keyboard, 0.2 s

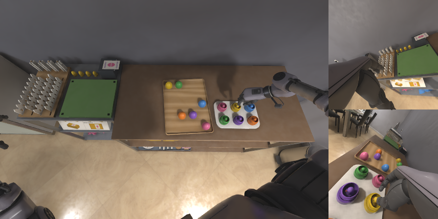R 473 751 348, 0 100 0, -98 0 20, 5, tips 15 32 124, 22 61 125, 5 43 74, -11 40 66, -27 38 59. L -583 485 114, 0 100 0, 49 0 -87, 96, tips 15 12 123, 26 -105 124, 5 -106 125, -16 -106 122, -40 -102 103. Camera 851, 0 92 38, 100 0 0

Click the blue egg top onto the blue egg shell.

R> d1 w9 e6
